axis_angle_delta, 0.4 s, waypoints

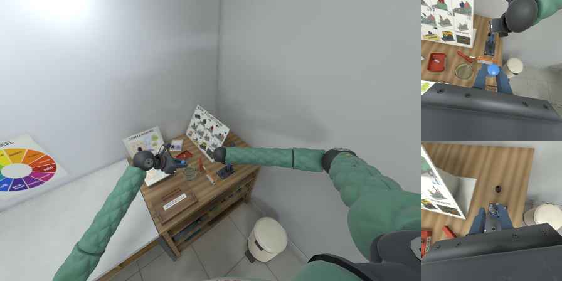R 774 -267 149, 47 -42 -78, -67 -74 0, 28. L 663 19 301, 28 -73 -62, -93 -36 0, 21. Base. Camera 146 -18 930, 72 -14 -68, -20 -98 0

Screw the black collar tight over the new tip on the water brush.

right position: 1.3 -1.8 4.1; rotation: 0.32 0.85 0.42 5.8; gripper: 4.2
left position: 0.0 0.0 0.0; gripper: 1.2
base: 0.0 0.0 0.0
